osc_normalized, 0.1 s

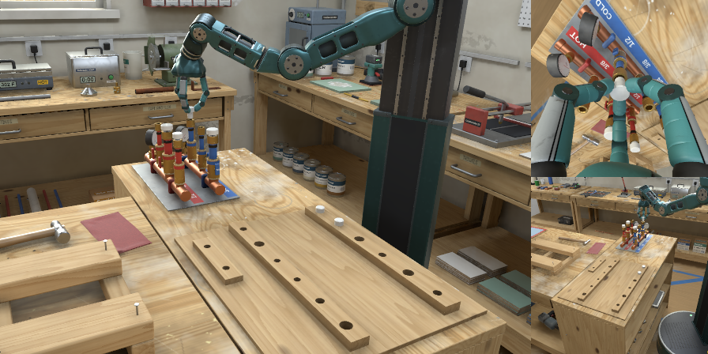R 321 -557 216, 1 2 -100, 23 97 2, 18, tips 0 -16 151, 15 9 151, -16 9 151. Base. Camera 1510 380 594, -81 -46 -37, -50 87 3

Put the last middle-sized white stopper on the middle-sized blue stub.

[0.005, 0.003, -0.026, 0.000, 0.000, 0.000, 0.59, 0.000, 0.000, 0.000, 0.000, 0.000, 0.000, 0.000, 0.000, 0.000, 0.000, 0.000, 0.000]
